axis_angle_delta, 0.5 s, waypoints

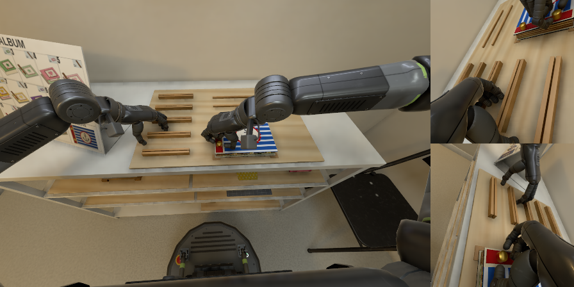R 399 -35 893, 0 -2 -100, 42 91 -2, 16, tips 17 25 106, 17 69 108, 7 44 73, -10 40 64, -21 39 57. L 460 187 883, 1 0 -100, -70 71 -1, 69, tips 15 -5 124, 21 -89 125, 5 -89 125, -13 -89 122, -27 -92 108. Base. Head -3 47. Camera 137 -4 1275, 57 -4 -82, -5 -100 1

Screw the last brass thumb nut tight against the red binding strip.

right position: 0.0 0.2 0.0; rotation: 0.01 0.00 1.00 48.7; gripper: 1.7; thumb: 0.0 0.0 0.0; index: 0.0 0.0 0.0; middle: 0.0 0.0 0.0; ring: 0.0 0.0 0.1; little: 0.0 0.0 0.2
left position: -0.1 0.1 -0.5; rotation: 0.68 0.72 -0.12 0.3; gripper: 6.8; thumb: 0.1 -0.1 0.0; index: 0.0 0.1 0.0; middle: 0.0 0.0 0.0; ring: 0.0 0.1 0.0; little: 0.0 0.0 0.0
base: 0.0 0.0 0.0
